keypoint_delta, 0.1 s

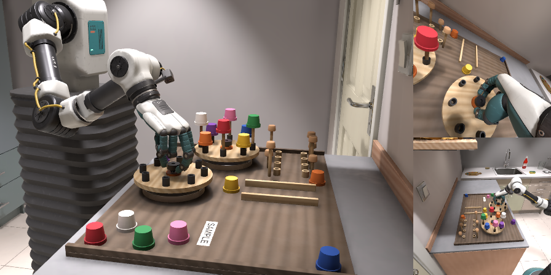R -69 281 821, 0 100 0, 81 0 -59, 31, tips 14 24 124, 24 70 125, 6 70 125, -9 40 66, -21 39 59. Base. Camera 350, 0 26 96, 100 0 0

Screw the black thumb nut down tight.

R500500498494500483503500524t500501500i500499500m500500500r500500500l500500500 B500500500
